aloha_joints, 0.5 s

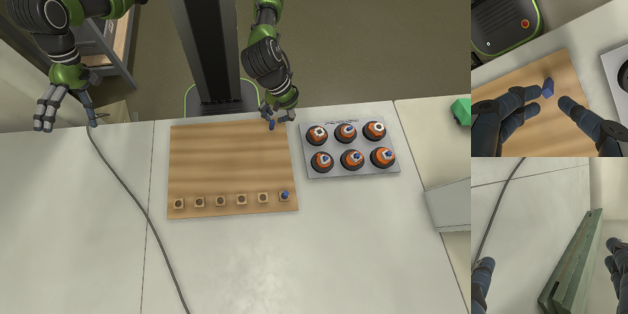R joints 14 -17 138 0 -103 0, 460 -317 255, 82 -21 -53, 51 -13 85, 126, tips 0 -75 146, 12 74 147, -12 74 147. L joints -11 -13 115 -35 -89 -112, 398 213 91, -3 -5 -100, 50 87 -6, 19, tips 0 19 146, 12 -18 147, -12 -18 147. Torso joints 645. Base. Camera 771 99 742, -36 -3 -93, 7 100 -6
[-0.199, -0.225, 2.007, -0.604, -1.557, -1.958, 0.15, 0.000, 0.019, 0.146, 0.012, -0.018, 0.147, -0.012, -0.018, 0.147, 0.248, -0.298, 2.416, 0.002, -1.798, 0.004, 1.00, 0.000, -0.075, 0.146, 0.012, 0.074, 0.147, -0.012, 0.074, 0.147, 0.645, 0.000, 0.000, 0.000]

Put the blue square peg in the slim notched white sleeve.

[-0.199, -0.234, 1.988, -0.595, -1.510, -1.972, 0.15, 0.000, 0.018, 0.145, 0.012, -0.018, 0.146, -0.012, -0.018, 0.146, 0.248, -0.298, 2.416, 0.002, -1.798, 0.004, 1.00, 0.000, -0.075, 0.146, 0.012, 0.074, 0.147, -0.012, 0.074, 0.147, 0.645, 0.000, 0.000, 0.000]
